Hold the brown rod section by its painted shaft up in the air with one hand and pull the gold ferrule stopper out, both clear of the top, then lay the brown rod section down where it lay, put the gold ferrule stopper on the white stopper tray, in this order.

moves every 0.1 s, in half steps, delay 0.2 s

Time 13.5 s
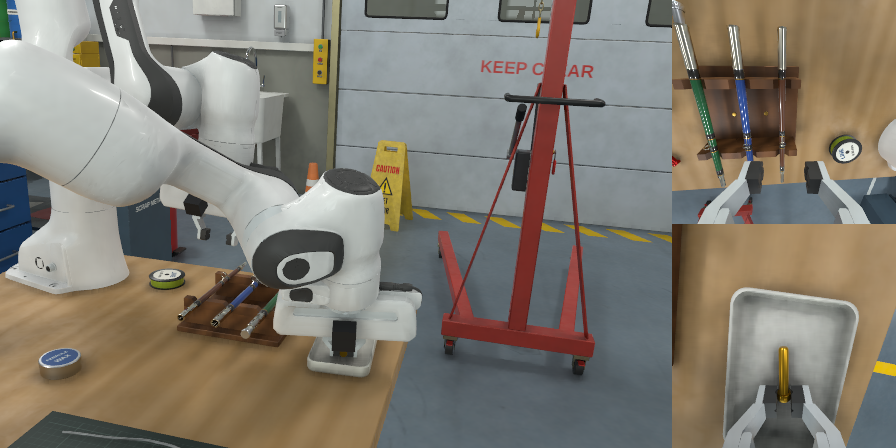C517 R506611449501596529600500496018e405525380 L453581483491599493403493525036e384448522

hold
R500496500
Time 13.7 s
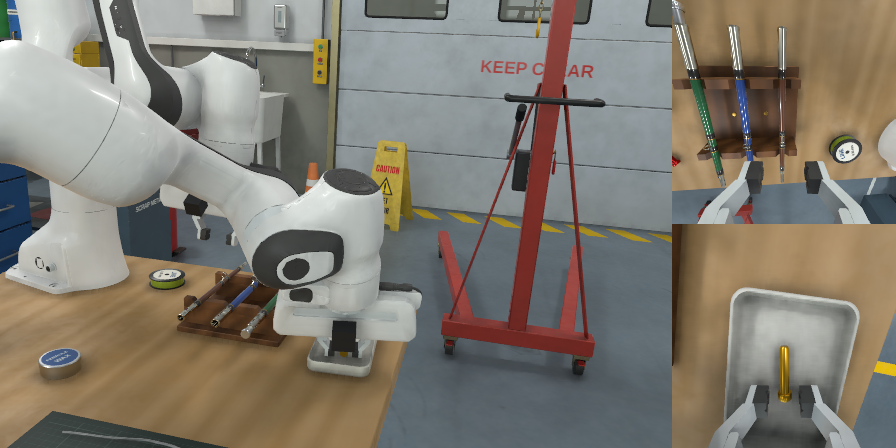C517 R506611449501596529600500496026e405525380 L453581483491599493403493525036e384448522

R500492500
R500478500
R499460498
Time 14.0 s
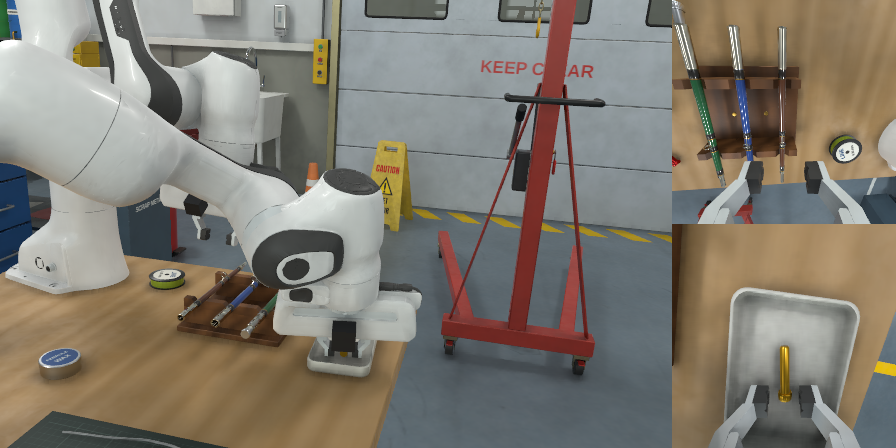C517 R506611449501596529600500496026e405525380 L453581483491599493403493525036e384448522

R502432499
R502412499
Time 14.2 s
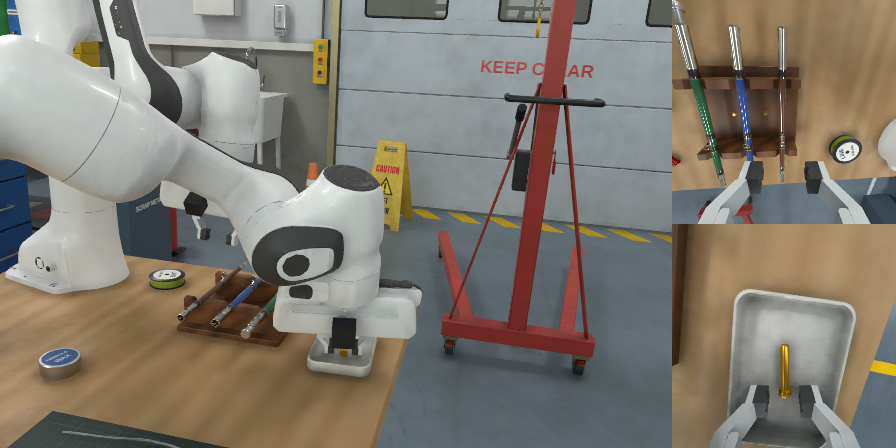C517 R505608449501596529600500496026e405521379 L453581483491599493403493525036e384448522

R500416500
R500442500
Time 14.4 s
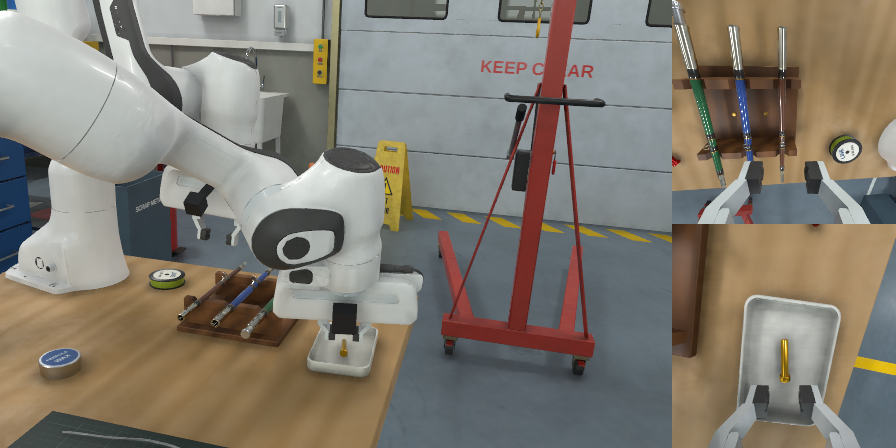C517 R506602448502596529600500495026e405518379 L453581483491599493403493525036e384448522

R497474499
R500490500
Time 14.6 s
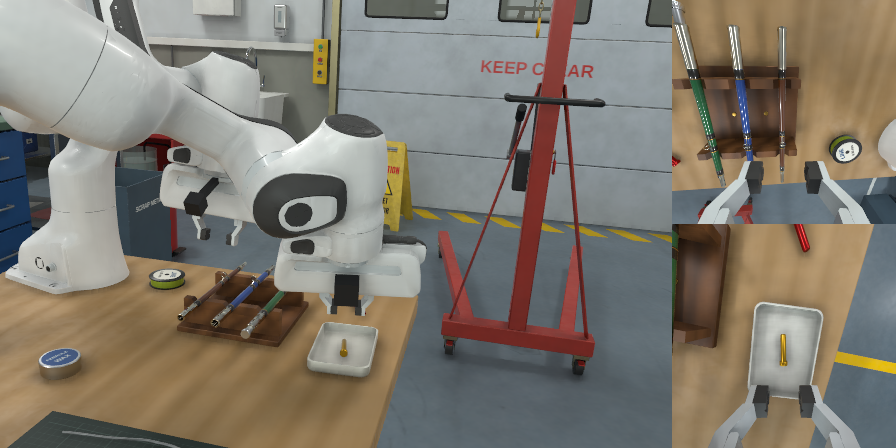C517 R506592448502596530600499495026e404512378 L453581483491599493403493525036e384448522

R500496500
hold
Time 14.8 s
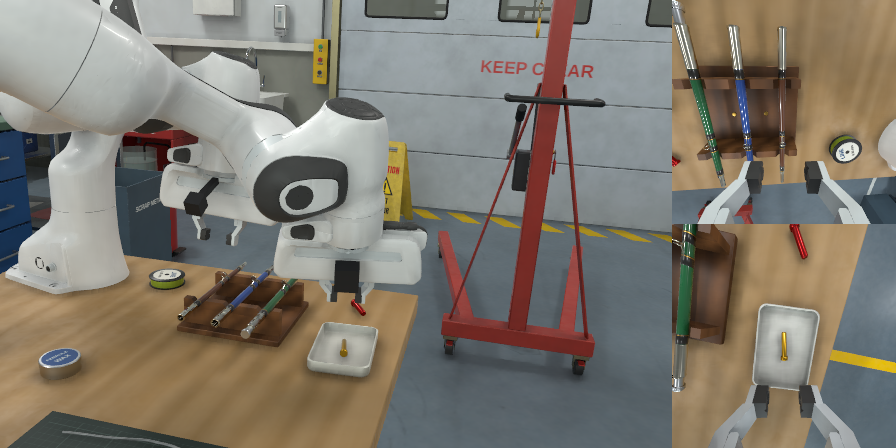C517 R506589448502596529600500495026e403509377 L453581483491599493403493525036e384448522

hold
hold
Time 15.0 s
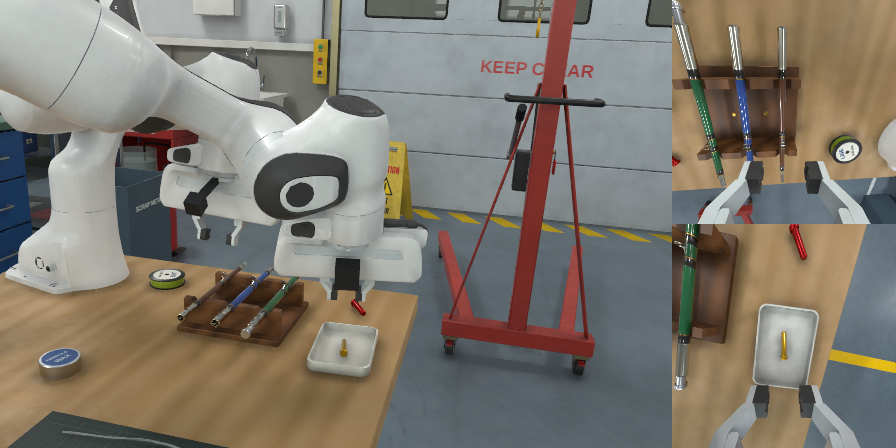C517 R506589448501596529600500495026e403510377 L453581483491599493403493525036e384448522

hold
hold
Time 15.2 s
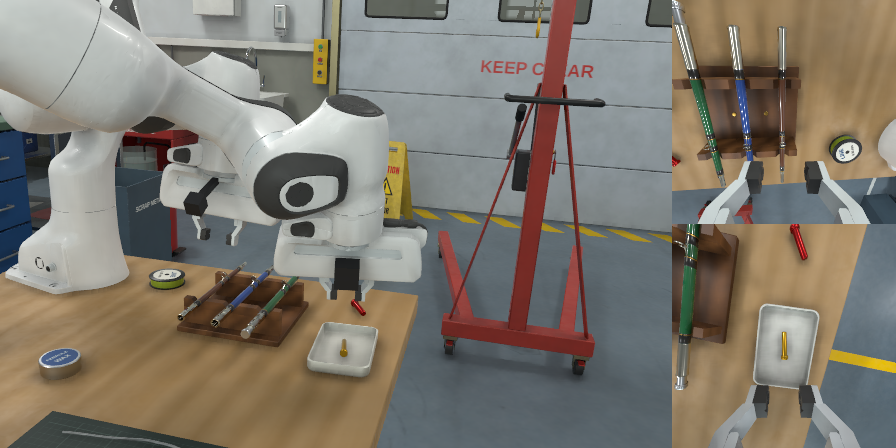C517 R506589448501596529600500496026e403509377 L453581483491599493403493525036e384448522

hold
hold
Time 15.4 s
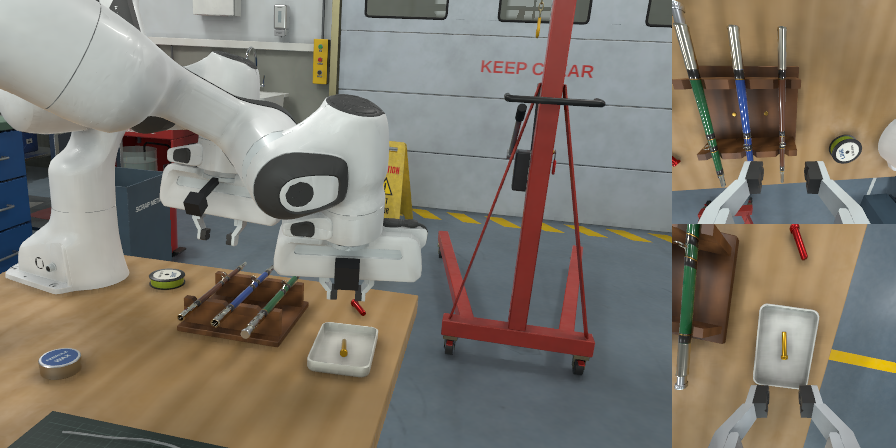C517 R506589448501596529600500496026e403509377 L453581483491599493403493525036e384448522

hold
hold
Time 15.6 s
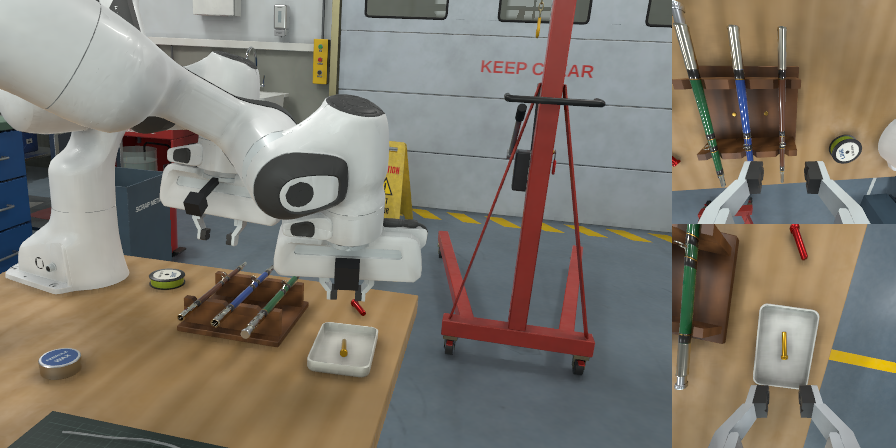C517 R506589448501596529600500496026e403509377 L453581483491599493403493525036e384448522

done
